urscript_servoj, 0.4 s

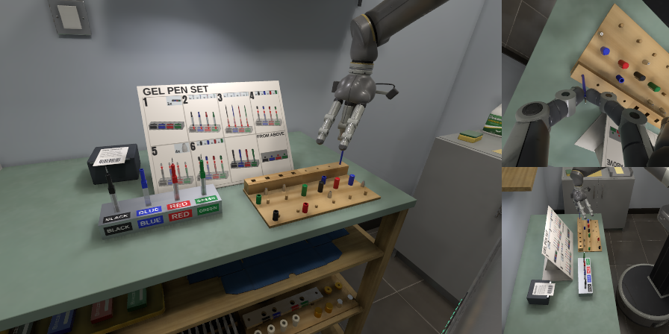R joints 69 67 46 69 -67 77 -148, 549 -466 131, -1 5 -100, -27 96 6, 0, tips 0 -13 177, 30 125 157, 0 10 177, -30 125 157. Torso joints 868. Camera 169 194 389, 69 -56 -46, -62 -79 3
servoj([1.1969, 1.1700, 0.8107, 1.1971, -1.1711, 1.3434, -2.5833])
rq_move(255)
set_thumb([0.000, -0.013, 0.177])
set_index([0.030, 0.125, 0.157])
set_middle([0.000, 0.010, 0.177])
set_ring([-0.030, 0.125, 0.157])
set_torso([0.868])

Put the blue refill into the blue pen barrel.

servoj([1.2099, 1.1223, 0.8416, 1.2041, -1.1764, 1.4032, -2.6048])
set_thumb([0.000, -0.002, 0.172])
set_middle([0.000, -0.007, 0.169])
